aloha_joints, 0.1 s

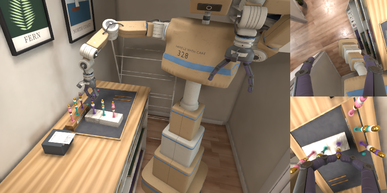R joints 97 45 -130 64 -60 19 -158, 435 -486 170, 0 0 -100, -1 -100 0, 6, tips 0 -12 131, 0 11 132. L joints 145 28 -113 107 -84 47 -109, 334 237 485, 0 0 -100, 0 -100 0, 126, tips 0 75 146, 0 -74 147. Torso joints 696. Base. Camera 1030 307 806, -70 -46 -54, -57 82 4
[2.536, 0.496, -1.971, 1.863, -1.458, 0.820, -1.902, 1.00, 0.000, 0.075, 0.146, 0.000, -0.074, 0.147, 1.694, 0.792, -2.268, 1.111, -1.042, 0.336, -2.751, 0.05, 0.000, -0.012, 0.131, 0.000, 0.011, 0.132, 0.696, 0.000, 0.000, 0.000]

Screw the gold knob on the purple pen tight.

[2.536, 0.495, -1.971, 1.862, -1.458, 0.820, -1.902, 1.00, 0.000, 0.075, 0.146, 0.000, -0.074, 0.147, 1.682, 0.787, -2.269, 1.100, -1.033, 0.337, -2.753, 0.00, 0.000, 0.011, 0.112, 0.000, -0.023, 0.101, 0.696, 0.000, 0.000, 0.000]
